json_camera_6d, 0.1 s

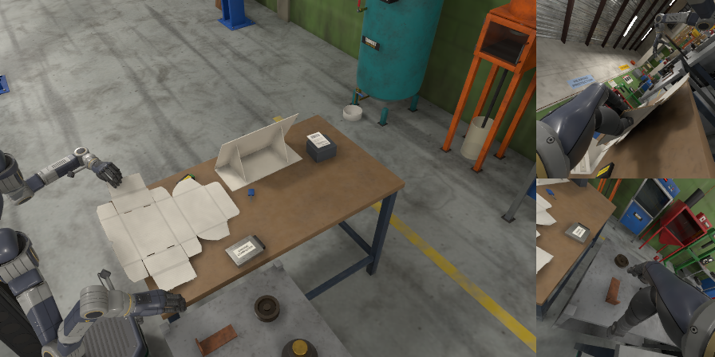R -322 402 1207, 14 67 72, 89 -40 20, 96, tips 15 -18 120, 21 111 122, 4 112 122, -13 113 118, -28 110 98. L -680 30 1775, 67 73 13, -44 25 86, 0, tips 15 -37 124, 21 -50 125, 5 -49 123, -12 -46 121, -27 -48 108. Base. Camera 2186, -4 -72 -69
{"right": {"position": [-0.322, 0.402, 1.207], "rotation": [-0.425, -0.619, 0.660, 0.894, -0.402, 0.199], "gripper": 0.096, "thumb": [0.015, -0.018, 0.120], "index": [0.021, 0.111, 0.122], "middle": [0.004, 0.112, 0.122], "ring": [-0.013, 0.113, 0.118], "little": [-0.028, 0.110, 0.098]}, "left": {"position": [-0.680, 0.030, 1.775], "rotation": [-0.599, 0.632, -0.492, -0.441, 0.252, 0.861], "gripper": 0.000, "thumb": [0.015, -0.037, 0.124], "index": [0.021, -0.050, 0.125], "middle": [0.005, -0.049, 0.123], "ring": [-0.012, -0.046, 0.121], "little": [-0.027, -0.048, 0.108]}, "base": [0.000, 0.000, 0.000]}

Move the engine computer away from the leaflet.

{"right": {"position": [-0.322, 0.402, 1.207], "rotation": [-0.425, -0.619, 0.661, 0.894, -0.402, 0.198], "gripper": 0.096, "thumb": [0.015, -0.019, 0.120], "index": [0.021, 0.114, 0.120], "middle": [0.004, 0.112, 0.122], "ring": [-0.012, 0.112, 0.119], "little": [-0.028, 0.109, 0.099]}, "left": {"position": [-0.680, 0.036, 1.780], "rotation": [-0.599, 0.628, -0.496, -0.442, 0.256, 0.859], "gripper": 0.000, "thumb": [0.017, -0.073, 0.105], "index": [0.018, -0.025, 0.112], "middle": [0.004, -0.044, 0.121], "ring": [-0.011, -0.040, 0.118], "little": [-0.027, -0.048, 0.108]}, "base": [0.000, 0.000, 0.000]}
